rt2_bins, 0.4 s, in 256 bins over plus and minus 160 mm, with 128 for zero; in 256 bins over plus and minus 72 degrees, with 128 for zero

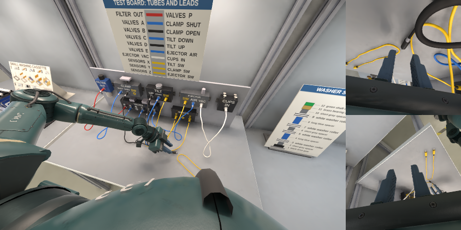R 261 -437 281, 19 34 -92, -88 47 -1, 28. L 391 113 52, 12 -57 -81, 98 19 1, 28. Base. Head 15 45. Camera 108 21 590, 68 18 -71, 26 -97 0

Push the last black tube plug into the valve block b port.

0 128 128 128 128 128 128 189 130 121 124 129 128 121 216 128 128 128 128 128
